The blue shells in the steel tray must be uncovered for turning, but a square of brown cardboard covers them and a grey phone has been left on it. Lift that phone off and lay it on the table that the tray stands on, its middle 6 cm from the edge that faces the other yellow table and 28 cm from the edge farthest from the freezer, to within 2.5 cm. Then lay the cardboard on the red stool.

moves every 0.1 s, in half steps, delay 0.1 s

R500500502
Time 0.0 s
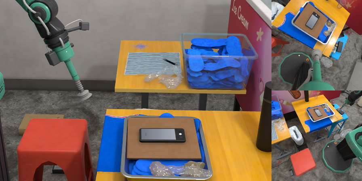C527 R464652528537593495554474420040e377539541

R507504505500498498500
R518514512498496498500
R535528521499494496500
R551542532500490492500
R562550538500488490500
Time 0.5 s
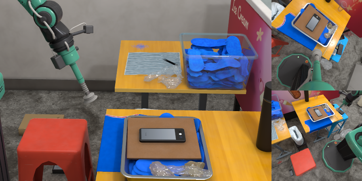C527 R470656531539592496556472422040e382540540

R565554543498488487500
R567556545499488486500
R567556545501488486500
R567556545503490486500
R567556545500490488500
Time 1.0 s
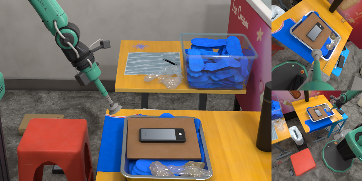C527 R487671542549587500561466429040e404547541

R566558547500492488500
R566558547500492488500
R565556545502492490500
R563552542501492492500
R551542534501494494500
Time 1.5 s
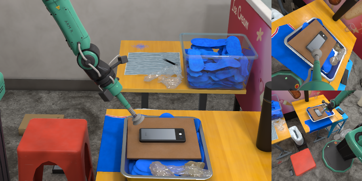C527 R506687553556583505564461433040e424561546

R532530522501496496500
R518514514
hold
hold
hold
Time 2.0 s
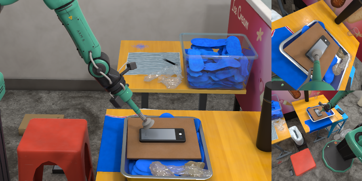C527 R512693558557582506565460435040e432569549

hold
hold
R498498502
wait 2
R498500500500500502500
R498504500499500508500
R498510498497500514500
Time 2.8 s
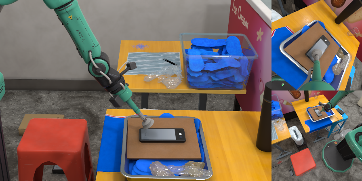C527 R512693558556582506565460435040e432569549

R498516498498500520500
R497520495497500526500
R497518495501498527500
R498514498508496524500
R498514500514494521500
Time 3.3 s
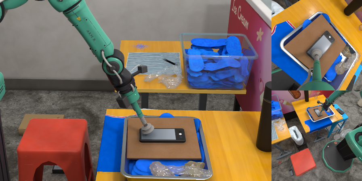C527 R512697557538592507572475436040e435572548

R500512500519492518500
R503518505516494511500
R507530507507496505500
R505526507
hold
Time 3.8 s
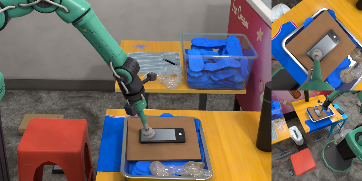C527 R513703557527595519578490438040e440579543

R496504501
R496502499500500498460
hold
R498502502500500500500
R498502502
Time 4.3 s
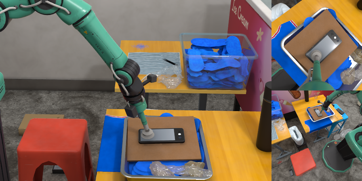C527 R513704557527594519578490438000e441580543

hold
hold
hold
R506490503
R504474503
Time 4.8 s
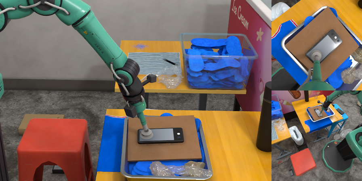C527 R512704557526595518578491438000e441581544

R504464501
R504462501
R504472503
hold
R504498503501500496500
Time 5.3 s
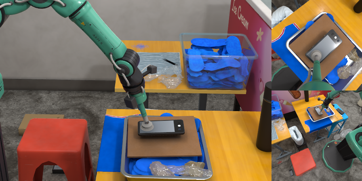C527 R512696557526595519578491438000e439576544

hold
R502500500
hold
R504492503499502494500
R504480503494504491500
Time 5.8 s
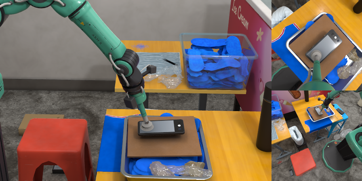C527 R512696557527594519578490438000e438576543

R503472507486506485500
R506468511484508479500
R510464524487506471500
R514464535496504469500
R519470552506500471500
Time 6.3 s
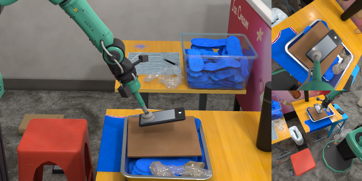C527 R513687561544589507571470436000e432568549

R524476570511498472500
R529484585512496480500
R532494600510496492500
R535500604511494496500
R533500604511494496500
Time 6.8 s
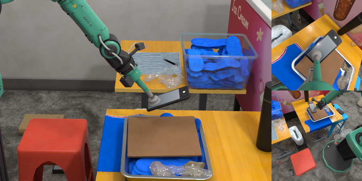C527 R520683581557581515567465434000e431568556

R531506604511496498500
R532514600509496498500
R528536589504496503500
R523556573497498514500
R517566550492500523500
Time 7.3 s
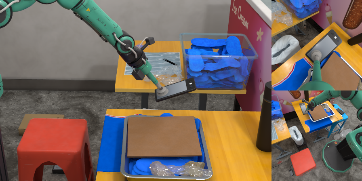C527 R528688605553582522570471435000e436580567

R511568527487500526500
R508566510485502524500
R506564503486502522500
R504558503486502518500
R504546503490502508500
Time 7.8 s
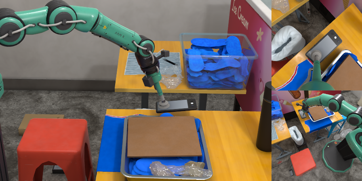C527 R529707610530595510576482437000e444606574

R506528503496500501500
hold
R508502501
hold
hold
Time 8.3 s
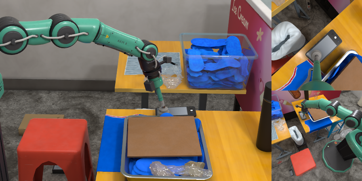C527 R529712610527596507576482438000e444617575

R506504503
R506508503
R506512503
R506512503
R506514503
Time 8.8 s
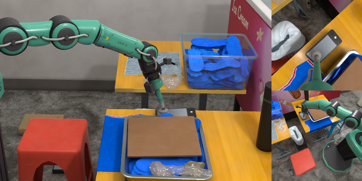C527 R529713610527596507576482438000e444619575

R506514503
R506514503
R506514503
R504502503
hold
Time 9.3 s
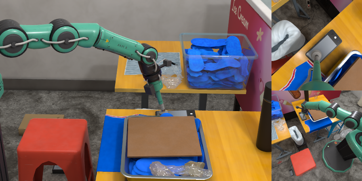C527 R529715610527596506576482438000e444621575

hold
hold
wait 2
R507502503500500500530
hold
hold
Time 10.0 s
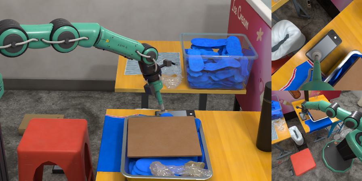C527 R529715610526596506576483438000e444621575

hold
hold
R494488499
R492476499
R492458500505502493500
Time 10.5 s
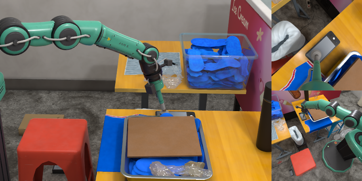C527 R530714610527596506576483438040e444618575

R494440499511502486500
R495428495516500479500
R494432487519500475500
R495440471518504471500
R495448452516508470500
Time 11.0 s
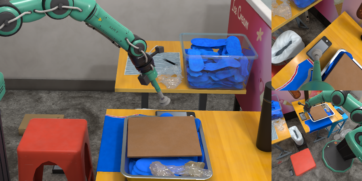C527 R529700609541590517573478435040e441593572

R493462429512510480500
R494476411506514489500
R494492399501518496500
R493502395500518500500
R494508391498518502500
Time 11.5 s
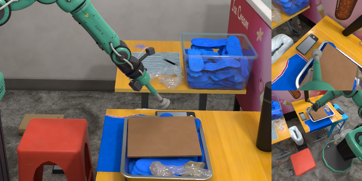C527 R527691587558580517559473424040e436578561

R494508393498516502500
R494508401498516502500
R494506413498514500500
R494504434498510500500
R494502454498506500500
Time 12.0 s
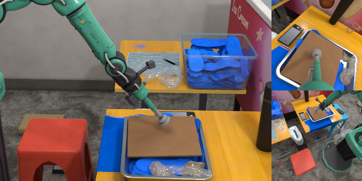C527 R526693562559580508548472417040e436576551

R497502475
hold
hold
hold
R500502502499500508500
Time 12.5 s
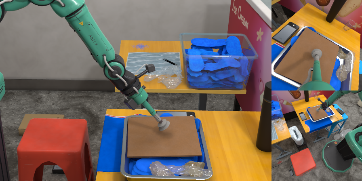C527 R525694558559580506547472416040e436576548

R498508502499500516500
R498512502498502522500
R498514500497502526500
R498516500496500530500
R498518500496500532500
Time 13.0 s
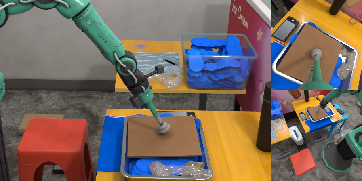C527 R525697558544590504551479416040e439578549

R498518500494500531500
R498518500495500528500
R500522500497502518500
R502526500499502508460
R502518502500500502500
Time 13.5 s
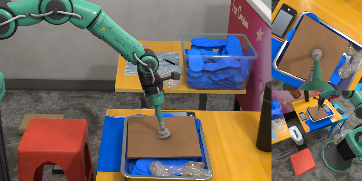C527 R526703557522598501554489417040e445589550

R500508502
hold
R498500500
R502490500
R506478503
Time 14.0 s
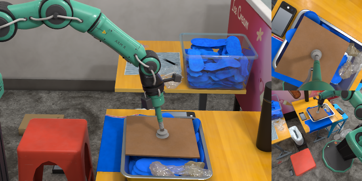C527 R525703557519598501555491417000e447593550

R507468503
R504466501
R504478501
hold
hold
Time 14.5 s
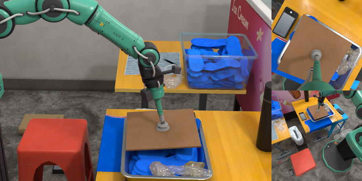C527 R525696557521598501554489417000e445588550

hold
R504500501500500498500
hold
R502492500501500496500
R502474502500500492500
R499456508501498482500
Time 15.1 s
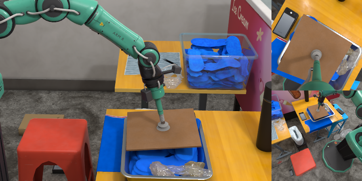C527 R525696557522598502554489417000e444587549

R491444517503496474500
R483442527504492468500
R475448538504488466500
R464460550504486468500
R456470563503484472500
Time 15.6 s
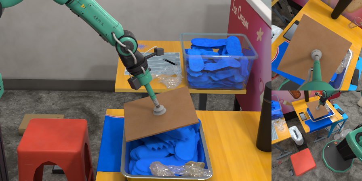C527 R521682563545589506555478419000e433569550

R448478574502480480500
R442486583500478492500
R439494588496476499500
R434500589496474501500
R432502589496474499500
